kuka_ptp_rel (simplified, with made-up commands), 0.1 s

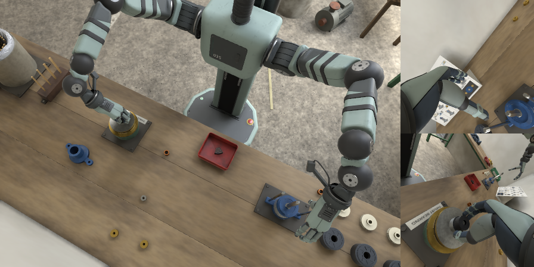R joints 134 35 26 78 16 -69 -116, 520 -242 116, 0 0 -100, -15 99 0, 37, tips 13 14 104, 20 64 105, 6 64 105, -8 34 55. L joints 152 43 24 68 50 -33 -64, 567 448 244, -1 1 -100, -100 0 1, 81, tips 13 10 103, 18 -89 104, 3 -89 105, -11 -90 102. Torso joints 657. Base. Camera 765 198 994, -35 -16 -92, -47 88 3

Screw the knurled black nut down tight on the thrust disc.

R: PTP_REL {A1 -2.21, A2 -4.54, A3 -3.34, A4 -4.68, A5 -5.38, A6 -7.44, A7 -6.49}
R: GRIP(37.3)
L: PTP_REL {A1 0.06, A2 0.02, A3 0.00, A4 0.06, A5 0.02, A6 0.03, A7 0.00}
